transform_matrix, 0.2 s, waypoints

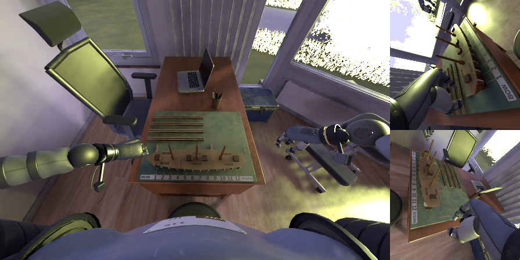R 384 -367 253, 0 0 -100, 65 76 0, 10, tips 15 29 125, 15 64 126, 6 43 74, -10 40 66, -22 39 60. L 387 250 188, 41 10 -91, -25 97 0, 16, tips 15 -25 124, 15 -69 126, 6 -44 74, -10 -40 66, -21 -39 60. Base. Head 0 54. Camera 134 1 735, 58 0 -82, 0 -100 0
right matrix: -0.757 0.653 -0.004 0.384 0.653 0.757 0.002 -0.367 0.004 -0.001 -1.000 0.253; gripper: 0.010; thumb: 0.015 0.029 0.125; index: 0.015 0.064 0.126; middle: 0.006 0.043 0.074; ring: -0.010 0.040 0.066; little: -0.022 0.039 0.060
left matrix: -0.879 -0.246 0.409 0.387 -0.223 0.969 0.103 0.250 -0.421 0.000 -0.907 0.188; gripper: 0.016; thumb: 0.015 -0.025 0.124; index: 0.015 -0.069 0.126; middle: 0.006 -0.044 0.074; ring: -0.010 -0.040 0.066; little: -0.021 -0.039 0.060
base: 0.000 0.000 0.000
head: 0.001 0.950

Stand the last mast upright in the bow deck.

done
